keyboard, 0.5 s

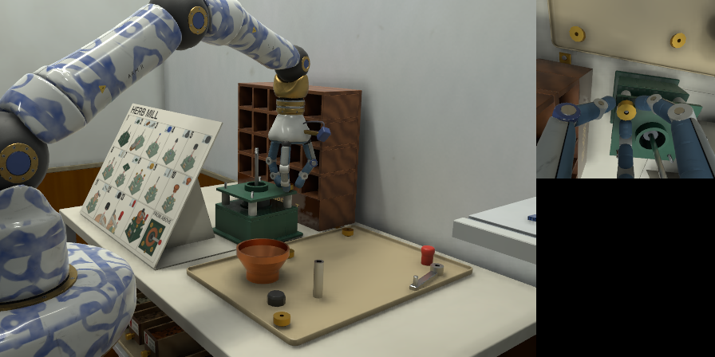R 48 276 1116, 0 100 -1, -95 -1 -30, 30, tips 0 -23 146, 20 11 147, -20 11 147. Base. Camera 1219, 0 23 97, 100 -1 0

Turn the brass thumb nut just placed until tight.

> f1 q3 x1
